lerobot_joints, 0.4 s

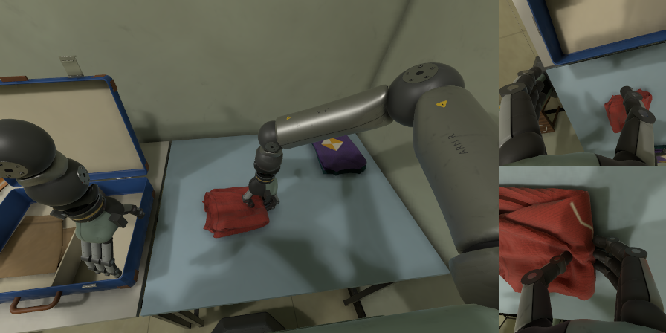R joints 97 19 -126 94 -52 6 -110, 519 -89 782, -1 8 -100, 9 -99 -8, 32, tips 0 -25 144, 23 24 146, 0 24 146, -23 25 146. L joints 120 58 -121 138 -76 6 -31, 368 266 931, 0 0 -100, 95 -30 0, 122, tips 0 71 145, 23 -69 147, 0 -69 147, -23 -69 147. Torso joints 707. Base. Head -7 49. Camera 132 -8 1431, 65 -8 -75, -12 -99 0
{"right_j1.pos": 97.1, "right_j2.pos": 19.2, "right_j3.pos": -125.7, "right_j4.pos": 94.3, "right_j5.pos": -52.0, "right_j6.pos": 5.8, "right_j7.pos": -110.2, "right_grip.pos": 25, "right_thumb_x.pos": 0.0, "right_thumb_y.pos": -25.3, "right_thumb_z.pos": 144.2, "right_index_x.pos": 23.0, "right_index_y.pos": 23.8, "right_index_z.pos": 146.3, "right_middle_x.pos": 0.0, "right_middle_y.pos": 23.9, "right_middle_z.pos": 146.2, "right_ring_x.pos": -23.0, "right_ring_y.pos": 24.8, "right_ring_z.pos": 146.1, "left_j1.pos": 119.6, "left_j2.pos": 58.4, "left_j3.pos": -120.9, "left_j4.pos": 138.4, "left_j5.pos": -75.5, "left_j6.pos": 5.9, "left_j7.pos": -31.0, "left_grip.pos": 97, "left_thumb_x.pos": 0.0, "left_thumb_y.pos": 70.7, "left_thumb_z.pos": 145.1, "left_index_x.pos": 23.0, "left_index_y.pos": -69.1, "left_index_z.pos": 147.1, "left_middle_x.pos": 0.0, "left_middle_y.pos": -69.4, "left_middle_z.pos": 146.9, "left_ring_x.pos": -23.0, "left_ring_y.pos": -69.2, "left_ring_z.pos": 146.7, "t1.pos": 707.3, "forward.pos": 0.0, "left.pos": 0.0, "turn_left.pos": 0.0, "pan.pos": -6.9, "tilt.pos": 48.7}

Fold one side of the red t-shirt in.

{"right_j1.pos": 96.9, "right_j2.pos": 18.7, "right_j3.pos": -125.7, "right_j4.pos": 93.9, "right_j5.pos": -52.2, "right_j6.pos": 5.9, "right_j7.pos": -110.1, "right_grip.pos": 12, "right_thumb_x.pos": 0.0, "right_thumb_y.pos": -11.8, "right_thumb_z.pos": 140.2, "right_index_x.pos": 23.0, "right_index_y.pos": 16.4, "right_index_z.pos": 144.2, "right_middle_x.pos": 0.0, "right_middle_y.pos": 16.8, "right_middle_z.pos": 144.2, "right_ring_x.pos": -23.0, "right_ring_y.pos": 17.5, "right_ring_z.pos": 144.1, "left_j1.pos": 119.6, "left_j2.pos": 58.5, "left_j3.pos": -120.9, "left_j4.pos": 138.3, "left_j5.pos": -75.5, "left_j6.pos": 6.0, "left_j7.pos": -31.1, "left_grip.pos": 97, "left_thumb_x.pos": 0.0, "left_thumb_y.pos": 70.8, "left_thumb_z.pos": 145.1, "left_index_x.pos": 23.0, "left_index_y.pos": -68.3, "left_index_z.pos": 147.1, "left_middle_x.pos": 0.0, "left_middle_y.pos": -68.6, "left_middle_z.pos": 147.0, "left_ring_x.pos": -23.0, "left_ring_y.pos": -68.5, "left_ring_z.pos": 146.8, "t1.pos": 707.1, "forward.pos": 0.2, "left.pos": -0.2, "turn_left.pos": 0.0, "pan.pos": -6.8, "tilt.pos": 48.7}
